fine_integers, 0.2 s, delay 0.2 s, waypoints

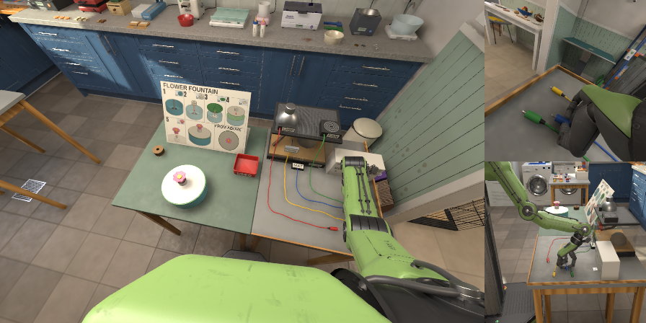R 396 -426 1, 3 -22 -98, -100 -2 -2, 2, tips 18 34 106, 19 57 108, 6 45 63, -10 43 56. Base. Camera 120 6 744, 54 5 -84, 10 -100 0
39551,-42607,56,21364,-20976,2565,189,1812,3412,10611,1894,5719,10769,634,4483,6279,-1005,4308,5583,0,0,0

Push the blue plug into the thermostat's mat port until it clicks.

39456,-42515,-172,21368,-20984,2516,555,1809,3087,10669,1861,6015,10762,632,4485,6270,-1000,4178,5655,-2,0,1
